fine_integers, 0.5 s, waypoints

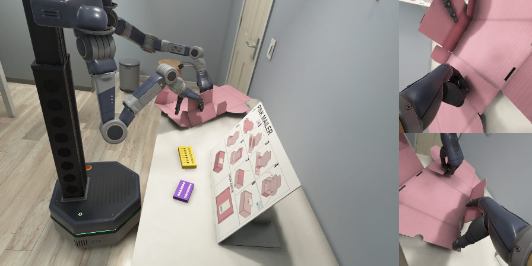R 450 -136 82, 8 3 -100, 94 33 8, 96, tips 15 -9 124, 22 106 124, 9 111 124, -19 104 122, -29 101 104. L 590 78 40, 24 15 -96, -11 98 13, 0, tips 22 -56 93, 19 -51 111, 7 -44 68, -10 -41 60, -22 -40 54. Base. Camera 178 -1123 660, 28 78 -56, 96 -24 15
45036,-13564,8223,17897,25250,1090,9600,1476,-863,12395,2155,10599,12405,864,11070,12371,-1858,10425,12157,-2925,10068,10427,59018,7761,4002,-1427,28792,2081,0,2196,-5635,9277,1883,-5066,11052,662,-4363,6750,-1038,-4106,6001,-2152,-4039,5445,0,0,0

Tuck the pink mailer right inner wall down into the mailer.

42325,-14068,7544,20906,22980,555,8584,1509,-849,12388,1177,10529,12272,1080,7956,12477,-1868,10310,12123,-2801,10188,10359,61146,7868,4183,-1516,28753,2163,0,2071,-5925,9723,2537,-2707,8572,663,-4426,6455,-1035,-4241,5757,-2156,-4138,5228,-2,-7,1
